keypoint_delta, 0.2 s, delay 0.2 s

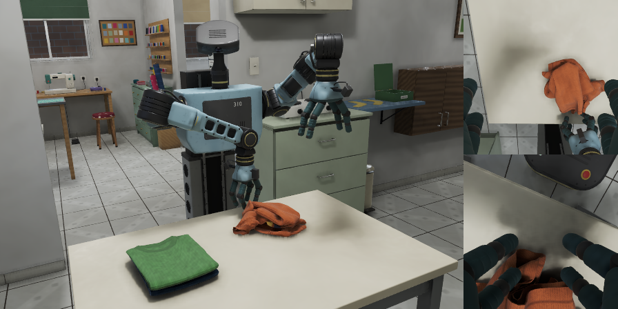R 30 507 1197, -1 100 0, 66 0 75, 39, tips 19 -28 131, 19 28 131, -19 28 131, -19 -28 131. L 250 232 1033, 0 100 0, -90 0 -43, 112, tips 19 66 131, 19 -66 131, -19 -66 131, -19 66 131. Base. Camera 548, -1 27 96, 100 4 0

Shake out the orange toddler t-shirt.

R502523501496501499505501503t500500500i500501500m500501500r500499500 L500500500 B500500500
